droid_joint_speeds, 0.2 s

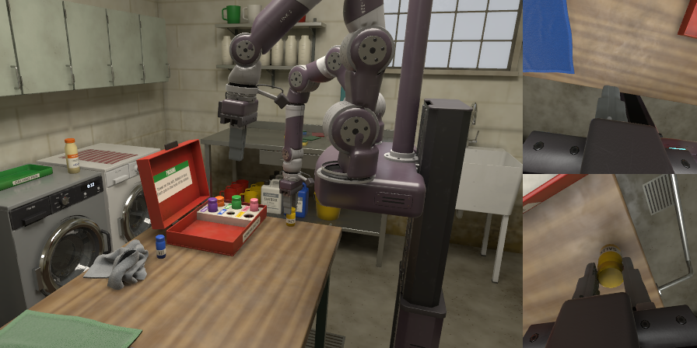R joints 26 32 67 80 12 1 -22, 310 -308 66, 0 0 -100, -26 -97 0, 33. L joints 19 -8 5 137 2 41 -20, 297 262 418, 10 1 -100, 0 -100 -1, 0. Torso joints 941. Base. Camera -22 1025 623, 31 -91 -29, -95 -32 1

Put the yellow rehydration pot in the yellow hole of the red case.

[0.01, -0.05, -0.05, 0.10, -0.02, 0.00, 0.01, 0.70, 0.00, 0.00, 0.00, 0.00, 0.00, 0.00, 0.00, 1.00, 0.001, 0.000, 0.000, 0.00]
